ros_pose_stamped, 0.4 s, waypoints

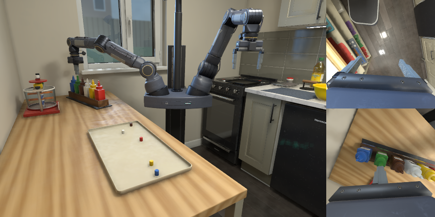R -109 -762 208, 0 0 -100, 36 93 0, 0. L 431 308 306, 0 0 -100, 0 100 0, 110. Base. Camera 1427 -101 395, -96 0 -29, 0 100 0
right_pose: {position: {x: -0.1091, y: -0.7621, z: 0.2081}, orientation: {x: -0.181, y: -0.984, z: 0.002, w: 0.001}}
right_gripper: {position: 0.0000}
left_pose: {position: {x: 0.4308, y: 0.3077, z: 0.3056}, orientation: {x: 0.000, y: -1.000, z: -0.001, w: 0.001}}
left_gripper: {position: 0.1100}
base: {forward: 0.0000, left: 0.0000, turn_left: 0.000}

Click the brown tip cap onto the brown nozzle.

right_pose: {position: {x: -0.0946, y: -0.7574, z: 0.2192}, orientation: {x: -0.176, y: -0.984, z: -0.001, w: 0.000}}
right_gripper: {position: 0.0300}
left_pose: {position: {x: 0.4304, y: 0.3075, z: 0.3056}, orientation: {x: 0.000, y: -1.000, z: 0.000, w: 0.001}}
base: {forward: 0.0001, left: 0.0000, turn_left: 0.000}
